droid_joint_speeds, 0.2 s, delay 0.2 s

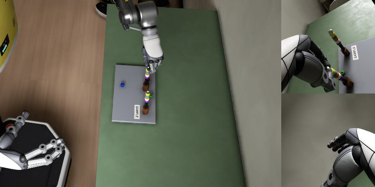R joints -8 37 66 130 -80 68 -107, 362 -418 558, 54 84 7, 84 -54 -4, 104, tips 9 -10 133, 25 112 135, 7 113 135, -11 113 131. L joints 51 58 -67 112 68 -44 3, 609 162 151, 0 0 -100, -49 87 0, 1, tips 17 -37 122, 19 -62 124, 7 -47 69, -11 -45 61. Torso joints 828. Base. Camera 586 -930 1444, 0 60 -80, 99 11 9

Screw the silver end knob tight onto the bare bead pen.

[0.00, 0.00, 0.00, 0.00, 0.00, 0.00, 0.00, 0.00, 0.000, 0.000, 0.000, 0.000, 0.000, 0.000, 0.000, 0.000, 0.000, 0.000, 0.000, 0.000, 0.02, 0.00, -0.01, -0.02, 0.08, 0.00, -0.11, 1.00, 0.003, -0.020, -0.010, 0.002, 0.020, -0.013, 0.000, 0.000, 0.000, 0.000, 0.000, 0.000, 0.000, 0.000, 0.000, 0.00]
